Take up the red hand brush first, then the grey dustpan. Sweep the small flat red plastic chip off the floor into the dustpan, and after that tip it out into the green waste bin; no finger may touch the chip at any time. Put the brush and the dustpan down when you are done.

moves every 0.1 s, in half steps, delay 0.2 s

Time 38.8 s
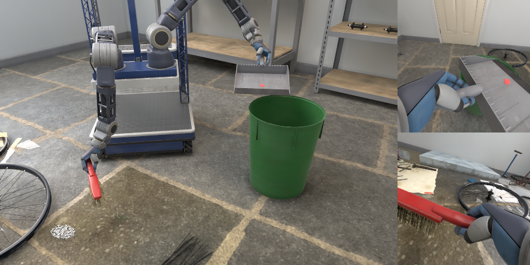C530 R377702519519585451405503468000t513534602i518545604m504539602r490537601e403583555 L581616622471568433405475517011t512472604i517444605m503454606r490453602e513525667

L551516527497488500500
L536512518497492500500
L520504510
hold
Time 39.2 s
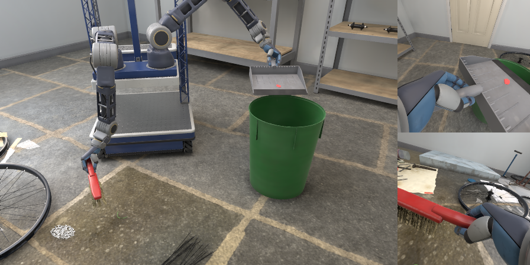C530 R377702519519585451405503468000t513534602i518545604m504539602r490537601e403583555 L594621628477568430403475507011t512472604i517444605m503454606r490453602e519532668

L498496501499500498500
hold
hold
L505490496502500499500
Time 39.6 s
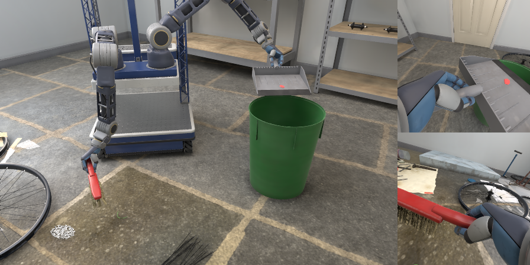C530 R377702519519585451405503468000t513534602i518545604m504539602r490537601e403583555 L596621629478568430403475506011t512472604i517444605m503454606r490453602e519532668

L507480490507502500500
L514466482514506499500
L518456474522508499500
L523446465529508498500
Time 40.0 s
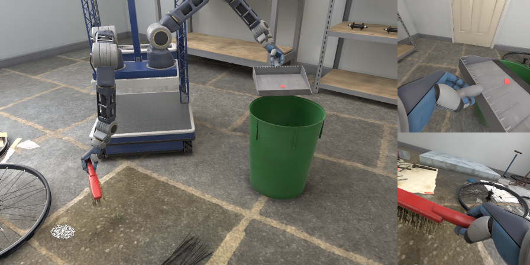C530 R377702519519585451405503468000t513534602i518545604m504539602r490537601e403583555 L597619628478572434403475506011t512472604i517444605m503454606r490453602e519530663

L526440458532510496500
L524438452532512496500
L519442445533512497500
L515446441534512494500
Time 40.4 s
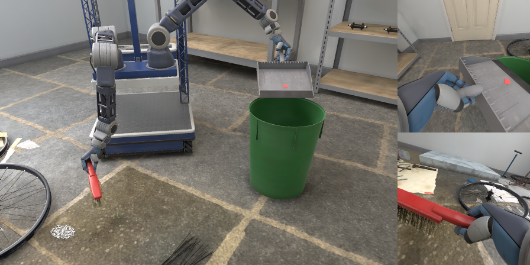C530 R377702519519585451405503468000t513534602i518545604m504539602r490537601e403583555 L602608620475585454403476508011t512472604i517444605m503454606r490453602e517526645

L511452436534512492500
L507456434534512492500
L504462429532514493500
Ri498481490r500499500 L499468430531514491500
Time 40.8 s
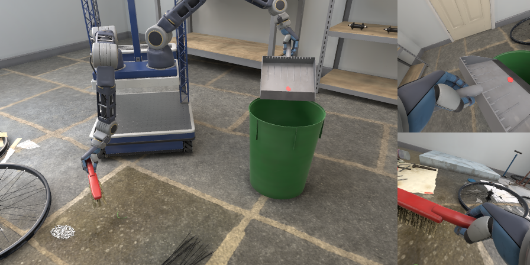C530 R377702519519585451405503468000t513534602i518545604m504539602r490537601e403583555 L606598607476595480403477510011t513472604i517444605m503454606r490453602e514526628

L497474430533514490500
L494478429531514489500
L488484429531512489500
L484488429531512489500
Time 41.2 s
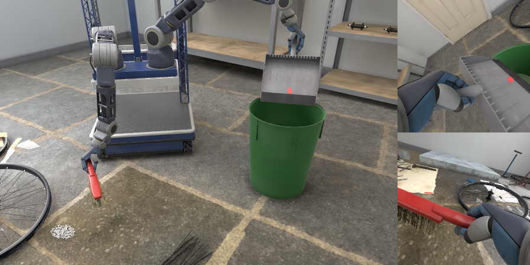C530 R376702519519585451405503468000t513534602i518544604m504539602r490537601e403583555 L606592593482598507403481515011t513472604i517444605m503454606r490453602e511530613

L481494429532514486500
L478498431532514486500
L473502432531514484500
L471508436531514484500
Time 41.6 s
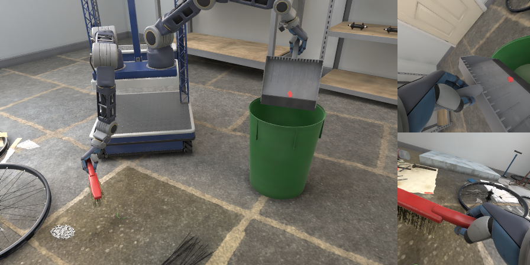C530 R377702519519585451405503468000t513534602i518544604m504539602r490537601e403583555 L603590578493594532403486521011t513472604i517444605m503454606r490453602e506535599

L471508439531512484500
L469512443529512483500
Rt504519492i498482491r500499499 L467514447528514481500
L469514456525512483500
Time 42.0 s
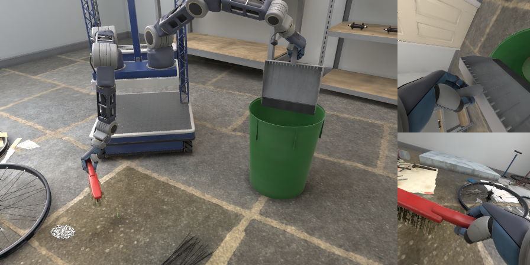C530 R377702519519585451405503468000t513534602i518544604m504539602r490537601e403583555 L597592564508584553404492527011t513472604i517444605m503454606r490453602e497541586

L472512463522510486500
L481506475517506489500
L488504484512504493500
L495500494
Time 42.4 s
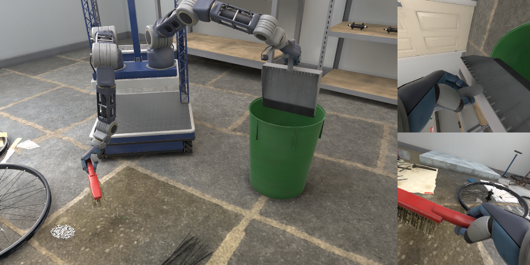C530 R377702519519585451405503468000t513534602i518544604m504539602r490536600e403583555 L592595555522572566406497534011t513472604i517444605m503454606r490453602e489546577

L496498498
Rr500499499 L498496501502500499500
hold
hold
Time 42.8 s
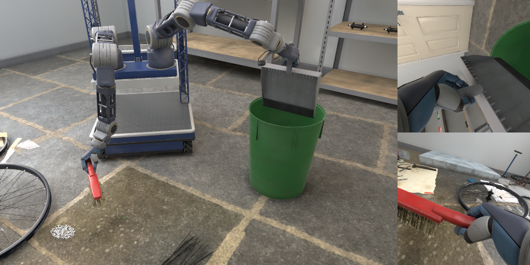C530 R376702519519585451405503468000t513534602i518544604m504539602r490536600e403583555 L591596554524569568406498535011t513472604i517444605m503454606r490453602e488547576

L503494508497498502500
L508492514492496506500
L515486523486494508500
L521482534481492512500
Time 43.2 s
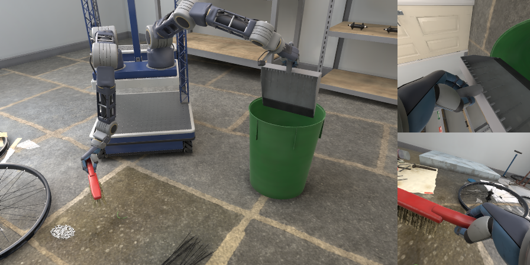C530 R377702519519585451405503468000t513534602i518544604m504539602r490535599e403583555 L591596555523570568406497534011t513472604i517444605m504454606r490453602e490547577

L527480545475490514500
L532480551472488516500
L531480557471486517500
L529482561471486517500
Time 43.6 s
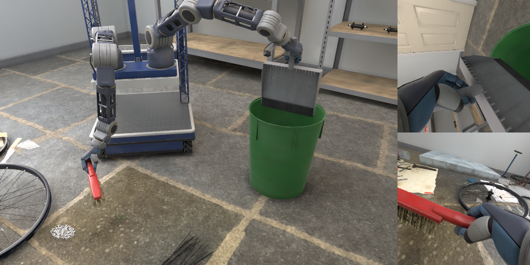C530 R377702519519585451405503468000t513534602i518544604m504539602r490535599e403583555 L596593562512581557405493529011t513472604i517444605m504454606r490453602e498541586

L526484563469488516500
L521486564468488514500
L505482559470492513500
L486478548473498513500
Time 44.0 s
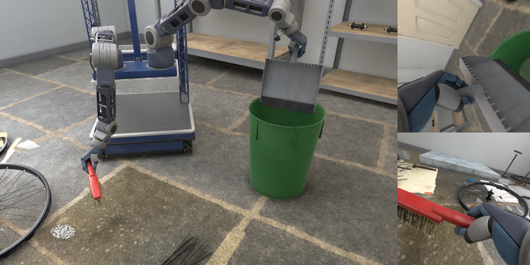C530 R376702519519585451405503468000t513534602i518544604m504539602r490535599e403583555 L602591575496593538403487522011t513472604i517444605m503454606r490453602e506535599

L459474532475504514500
L435470520477510513500
L413470508479514511500
L401476502480518510500
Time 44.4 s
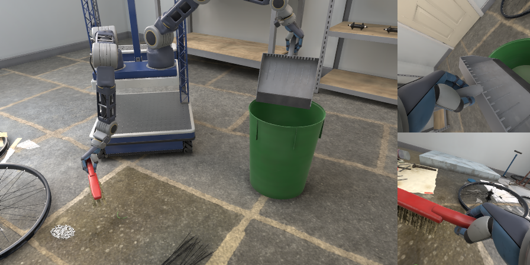C530 R377702519519585451405503468000t513534602i518544604m504539602r490535599e403583555 L596587583486597519405482525011t513472604i517444605m503454606r490453602e501521610

L396488496481520512500
L397498493481518512500
L397510491483518513500
L400520491481518515500
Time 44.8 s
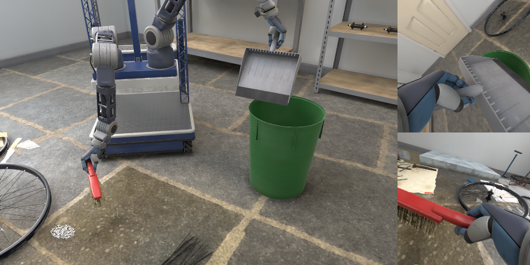C530 R377702519519585451405503468000t513534602i518544604m504539602r490535599e403583555 L574584582480598507411479540011t513472604i517444605m503454606r490453602e488508621

L403532488481520515500
L406540489484520515500
L410548488485520517500
L416554486483518518500
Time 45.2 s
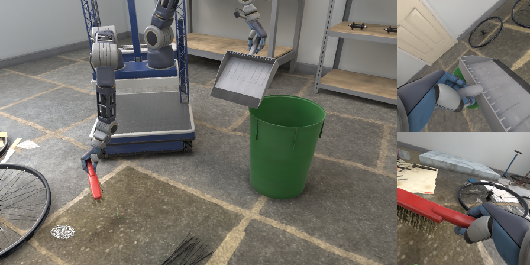C530 R376702519519585451405503468000t513534602i518544604m504539602r490535599e403583555 L552590579471596497420477555011t513472604i517444605m503454606r490453602e481502629

L421562485483518518500
L423568485485518517500
L428574485486520518500
L432576484486520518500
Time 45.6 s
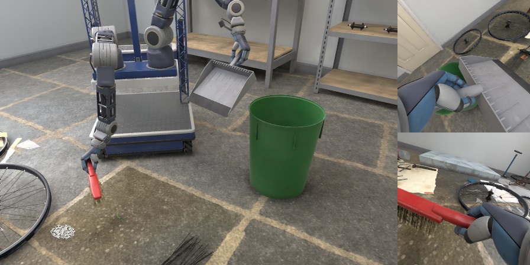C530 R376702519519585451405503468000t513534602i518544604m504539602r490535599e403583555 L534603576459591492432475569011t513472604i517444605m503454606r490453602e484503631

L435580484485518519500t504473488i500521491m500506497
L439584483487518520500
L443586485489520521500
L448588484489520521500
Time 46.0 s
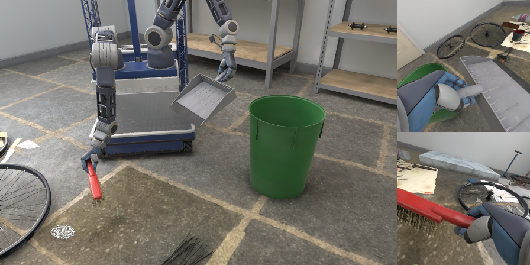C530 R377702519519585451405503468000t513534602i518544604m504539602r490535599e403583555 L519620572446584490445474580011t513472604i519444605m503454606r490453602e499512631

Rr501499499 L451590485487518520500
L453592485490518520500
L456594486492518519500
L459596486492518519500
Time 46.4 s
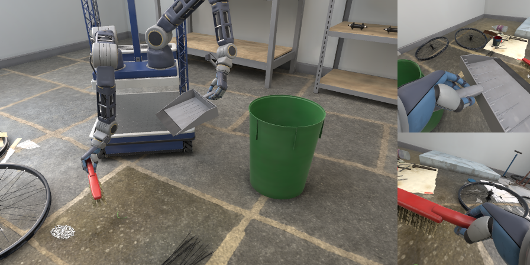C530 R377702519519585451405503468000t513534602i518544604m504539602r491535598e403583555 L507640568433574493462474589011t513473604i520444604m503455605r490453602e518531629

Rt504520491r499504502 L463598488493514518500
L466600488495512514500
L470600490496508511500
L473600491498506507500t505473487i497520492m501504498
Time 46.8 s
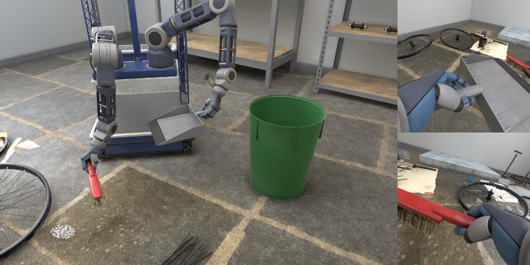C530 R377702519519585451405503468000t513534602i518544604m504539602r491536599e403583555 L498662565424565498476474594011t512473604i520444604m503455605r490453602e530556623

L478600491498502504500
L482600493
L488590497
L490576497
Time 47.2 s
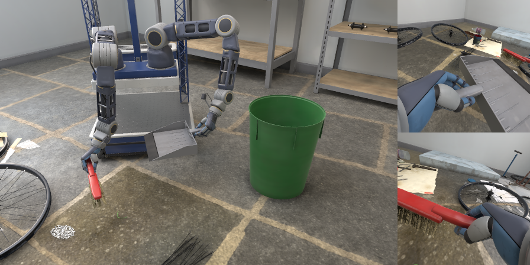C530 R377702519519585451405503468000t513534602i518544604m504539602r490538600e403583555 L493684563421562500481475595011t513472604i518444604m503454606r490453602e534580619

L493554498e492552483
L494534499e493534488
L499514498
hold
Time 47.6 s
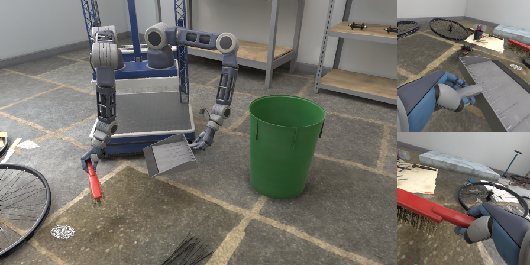C530 R376702519519585451405503468000t513534602i518544604m504539602r490538600e403583555 L491700562421562500481475595011t513472604i517443605m503454606r490453602e533592617

L501496502500500503500
hold
hold
hold
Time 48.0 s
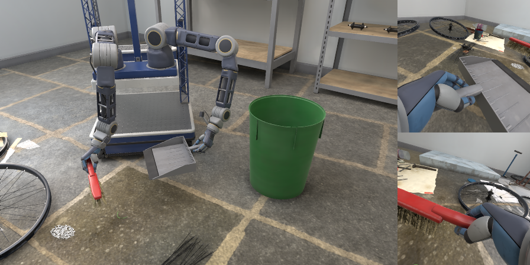C530 R377702519519585451405503468000t513534602i518544604m504539602r490538600e403583555 L491701562421562500481475595011t513472604i517443605m503454606r490453602e533593617

R500500500 L498500501
R500510500e497510500 L498510501e500514500
R501524502e497524500 L500524500e500528500
R500536503e500536500 L500534500e500540500
R500544500e500546500 L500544500e499546498
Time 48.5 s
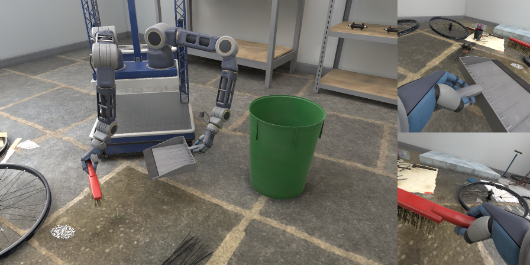C530 R377704519519585451405503468000t513534602i518544604m504539602r490538600e403586555 L491703562421562500481475595011t513472604i517443605m503454606r490453602e533596617

R500550500e497552500 L500552500e498554497
R500546500e497546500 L500546500e499548498
R498542501e500544500 L500540500e499544498
R500532500e500534500 L500532500e500536500
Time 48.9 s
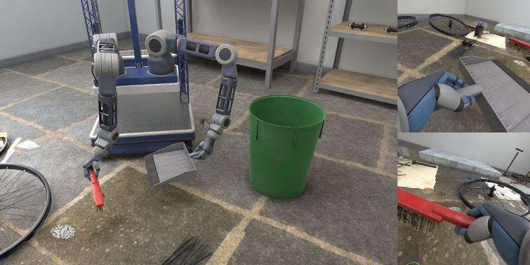C530 R377715519519585451405503468000t513534602i518544604m504539602r490538600e403597555 L491714562421561500481475595011t513472604i517443605m503454606r490453602e532607617

R500532500e500534500 L498532501e500538500
R500534500e497536500 L498534501e500540500
R498536501e497538500 L500536500t503474488m500506497e499540498
R500532500e500532500 L500532500e499534498
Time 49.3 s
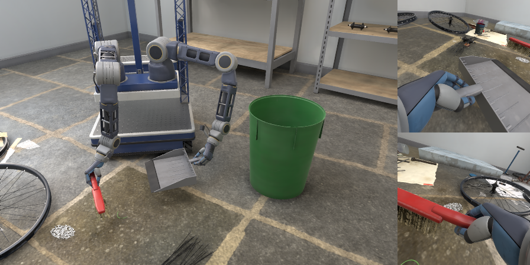C530 R377723519519585451405503468000t513534602i518544604m504539602r490538600e403605555 L491722562421561500481475595011t513472604i517443605m503454606r490453602e532615617

R500528500e500530500 L500528500e500530497
R500532500e500534500 L500532500m501505498e500536497
R500536500e497538500 L500536500e500540500
R500532500e497532500 L500530500e500536500
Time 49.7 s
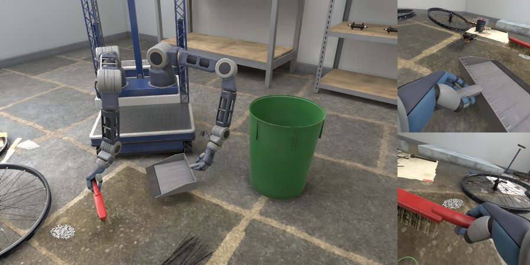C530 R377731519519585451405503468000t513534602i518544604m504539602r490538600e403613555 L491730562421562500481475595011t513472604i517443605m502455605r490453602e532623617

R500520500e500522500 L500518500e501524502
L500506500e500512497
hold
hold
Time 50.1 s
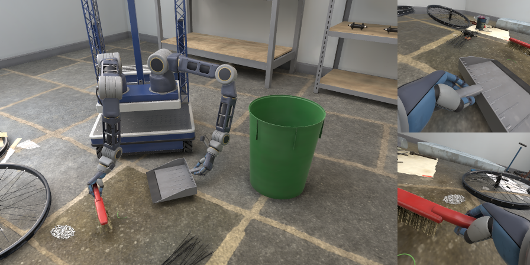C530 R377737519519585451405503468000t513534602i518544604m504539602r490538600e403618555 L491736562421561500481475595011t513472604i517443605m502454606r490453602e533628617

hold
hold
R500510503 L500512503497500502500
R500524503 L500524503
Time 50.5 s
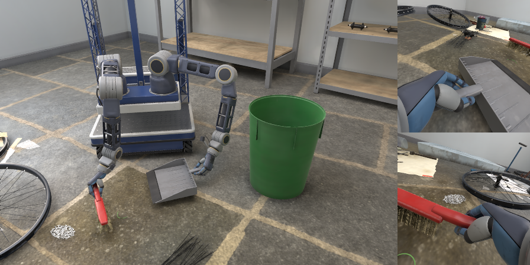C530 R377737519519585451405503468000t513534602i518544604m504539602r490538600e403618555 L491736562421561500481475595011t513472604i517443605m502454606r490453602e533628617

R500536503501500502500 L500534503497500502500
R501538502504500502500 L501538502494500502500
R501530502505500504500 L501532502
R500516500505500504500 L500518500
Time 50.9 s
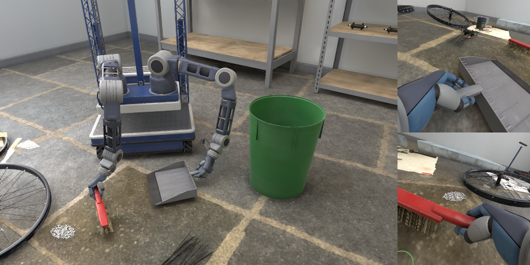C530 R377743520518586453405503468000t513534602i518544604m504539602r490538600e404625555 L491742563421561499481476595011t513472604i517443605m502454606r490453602e532636617

R500506503504500502500 L500506500
L500500500
hold
hold
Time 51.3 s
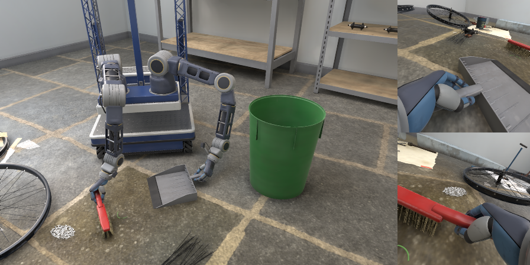C530 R377747520517588456405502468000t513534602i518544604m504539602r490538600e405627556 L491746563421561498481478596011t513472604i517443605m502454606r490453602e531639617

R500498500
hold
R497500500
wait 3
Rt502510497i499490496 L500498500500500500500t501486496i500511497m501503499
Rt500501500i500499500 Lt501500500i500501500m500501500
Rt500498500i500502500m500502500r500502500 Lt500502500i500498500m500498500r500498500
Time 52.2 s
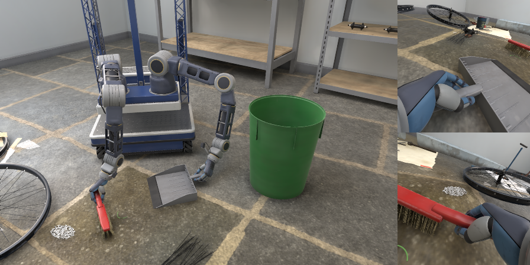C530 R376747520517588456405502468000t513534602i518544604m504539602r490538600e404627556 L491746563421561498481478596011t513472604i517443605m502454606r490453602e531638617

Rt500497500i500503500m500505501r500505500 Lt500504500i500496500m500496500r500495500
Rt500489501i500510500m499512502r499518502 Lt500510499i500489500m499483499r500489500
Rt500472501i500525500m499527503r499527502 Lt500523499i500475500m499471498r500478500
Rt500470501i499525501m500531503r500531502 Lt500522500i500481501m501468497r500474500
